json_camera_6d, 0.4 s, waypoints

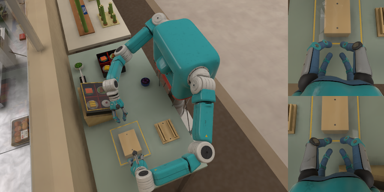R -134 138 1161, 25 93 27, -84 7 54, 32, tips 0 -23 123, 23 0 123, 0 23 123, -23 0 123. L -40 339 1007, -21 -4 98, 46 -89 6, 32, tips 0 23 123, 23 0 123, 0 -23 123, -23 0 123. Base. Camera 1107, -3 -58 -81
{"right": {"position": [-0.134, 0.138, 1.161], "rotation": [-0.486, 0.360, -0.797, -0.837, 0.072, 0.543], "gripper": 0.032, "thumb": [0.000, -0.023, 0.123], "index": [0.023, 0.000, 0.123], "middle": [0.000, 0.023, 0.123], "ring": [-0.023, 0.000, 0.123]}, "left": {"position": [-0.040, 0.339, 1.007], "rotation": [-0.863, -0.463, -0.205, 0.460, -0.886, 0.065], "gripper": 0.032, "thumb": [0.000, 0.023, 0.123], "index": [0.023, 0.000, 0.123], "middle": [0.000, -0.023, 0.123], "ring": [-0.023, 0.000, 0.123]}, "base": [0.000, 0.000, 0.000]}

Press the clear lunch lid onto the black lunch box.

{"right": {"position": [-0.124, 0.173, 1.181], "rotation": [-0.485, 0.361, -0.796, -0.837, 0.072, 0.543], "gripper": 0.033, "thumb": [0.000, -0.024, 0.123], "index": [0.023, 0.000, 0.123], "middle": [0.000, 0.023, 0.123], "ring": [-0.023, 0.000, 0.123]}, "left": {"position": [-0.043, 0.343, 1.055], "rotation": [-0.868, -0.458, -0.194, 0.455, -0.888, 0.064], "gripper": 0.033, "thumb": [0.000, 0.023, 0.123], "index": [0.023, 0.000, 0.123], "middle": [0.000, -0.023, 0.123], "ring": [-0.023, 0.000, 0.123]}, "base": [0.000, 0.000, 0.000]}
